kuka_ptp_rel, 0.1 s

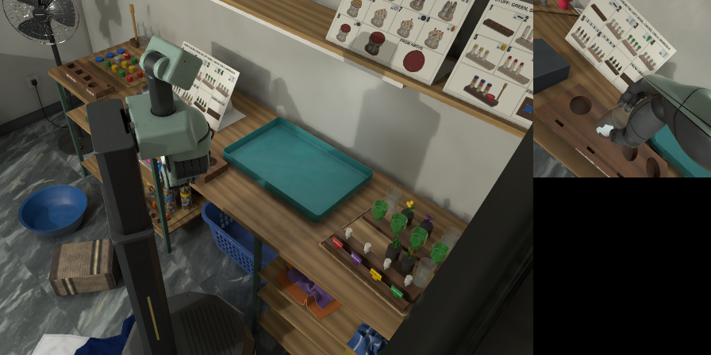R joints -90 36 96 -31 -106 40, 165 638 144, 0 1 -100, 82 57 0, 51, tips 20 22 149, 31 91 150, 8 92 150, -13 51 67. Torso joints 564. Base. Camera -116 -1086 1400, 28 68 -68, 93 -36 3

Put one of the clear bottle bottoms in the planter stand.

PTP_REL {A1 0.25, A2 -0.40, A3 0.07, A4 0.16, A5 0.39, A6 0.00}
GRIP(36.0)
